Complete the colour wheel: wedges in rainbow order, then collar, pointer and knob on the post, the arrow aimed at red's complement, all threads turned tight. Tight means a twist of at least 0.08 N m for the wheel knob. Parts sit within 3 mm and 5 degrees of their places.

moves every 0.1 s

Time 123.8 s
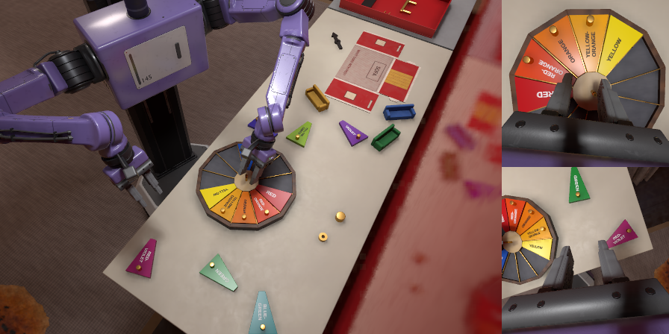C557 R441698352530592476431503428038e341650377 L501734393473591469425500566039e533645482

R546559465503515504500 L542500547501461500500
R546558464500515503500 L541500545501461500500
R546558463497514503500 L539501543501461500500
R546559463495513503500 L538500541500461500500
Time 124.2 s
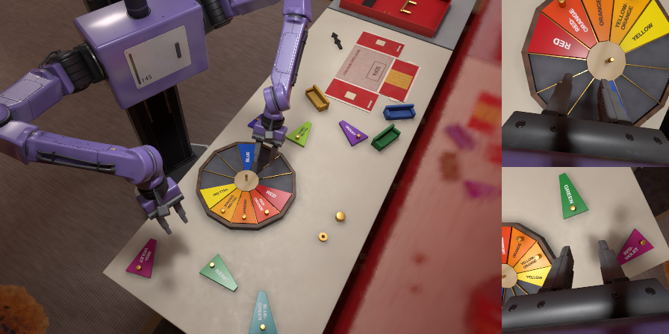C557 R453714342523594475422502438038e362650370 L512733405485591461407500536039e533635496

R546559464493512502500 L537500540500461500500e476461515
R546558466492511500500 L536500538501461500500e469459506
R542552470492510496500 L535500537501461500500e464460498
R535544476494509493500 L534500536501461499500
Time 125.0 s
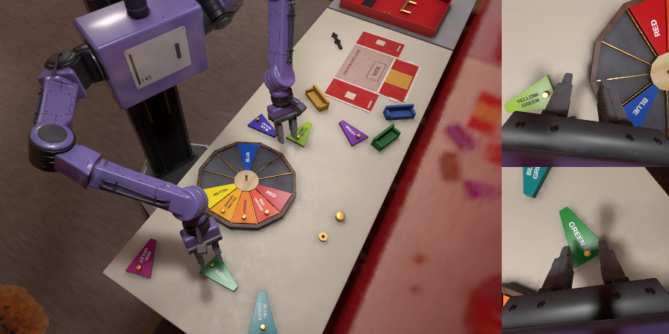C557 R474742326519590462411499454038e388662368 L533734428518591463410500456039e516615497

L528505533500461500500
L527508532500461500500
L524512529500461500500e507506497
L521516526501463500500
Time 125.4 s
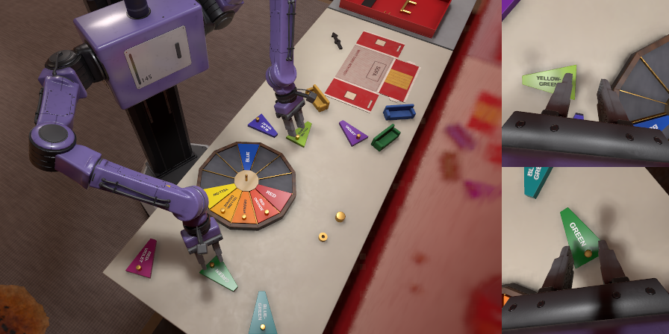C557 R475742326519590461411500454038e388662368 L542736440532591475439499420039e517615499

L516518520501468500500
L511517513501475500500
L506512507500484500500
L502506504500491500500
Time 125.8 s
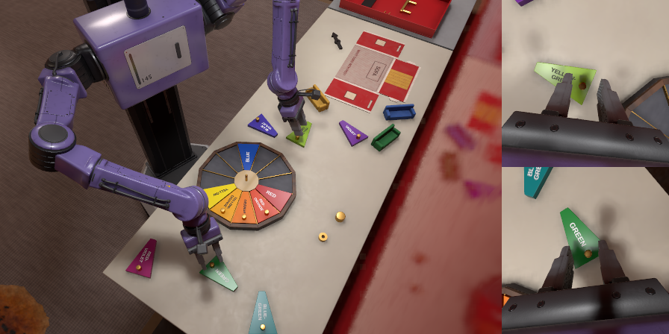C557 R475742326520590461411500454038e388662368 L546741445538592487466500406039e520618495

hold
hold
hold
hold
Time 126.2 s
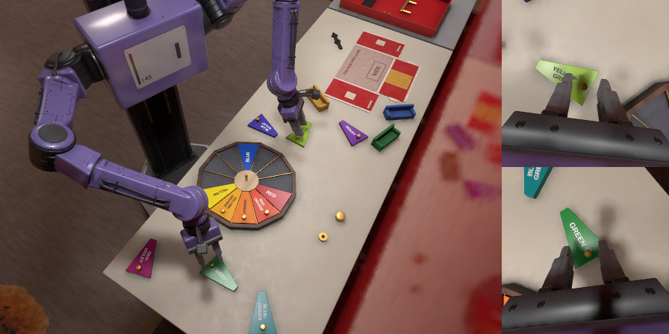C557 R475742326520590461411500454038e388662368 L546741445538592488469500405039e520619495

L499508500
L498515500
L497524500
L497528499500501500500
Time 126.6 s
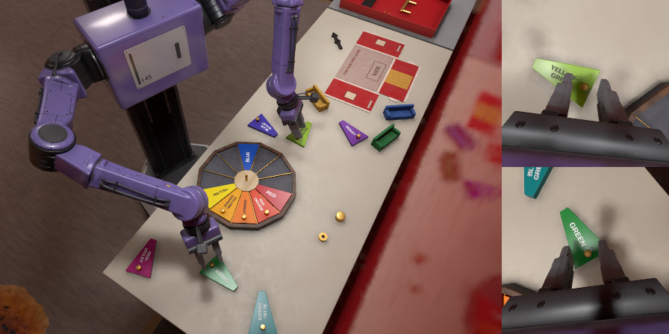C557 R475742326520590461411500454038e388662368 L546746445538592488469500405039e522621493

L498527500
L499522500
L499514500
hold
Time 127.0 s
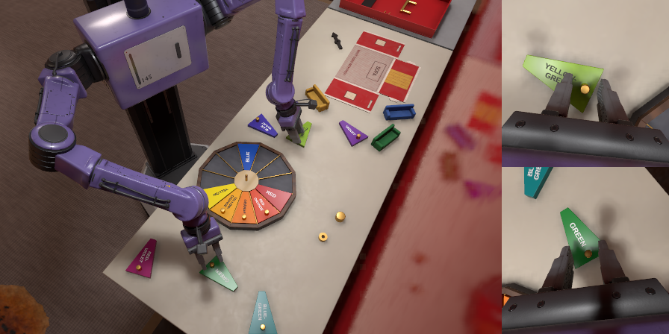C557 R475742326520590461411500454038e388662368 L546753445538592487468500405039e525627489

hold
L500500500
hold
L500499501500500500462
Le497498497
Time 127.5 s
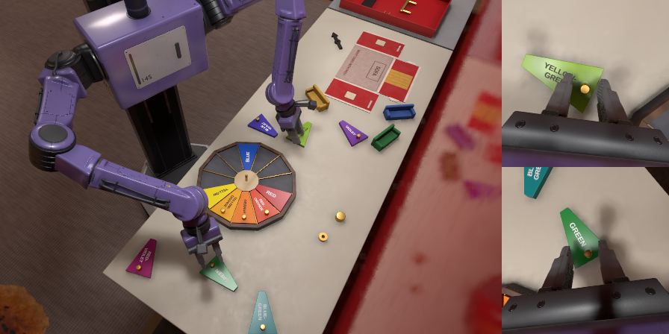C557 R475742326520590461411500454038e388662368 L546753445538592487468500405037e526627489

L500500500
L500500500
hold
hold
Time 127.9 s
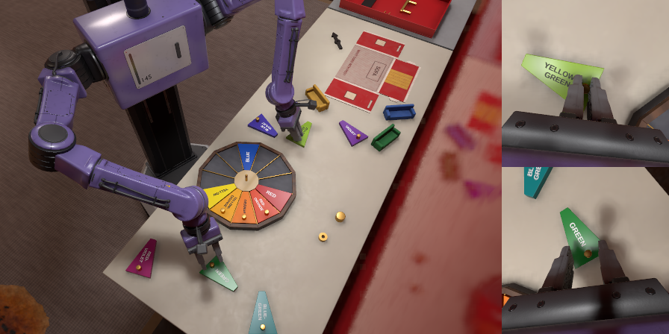C557 R475742326520590461411500454038e388662368 L546753445538592487469500405012e525627488

L497487499
L493474496
L485456491500505500500
L475445485500510500500
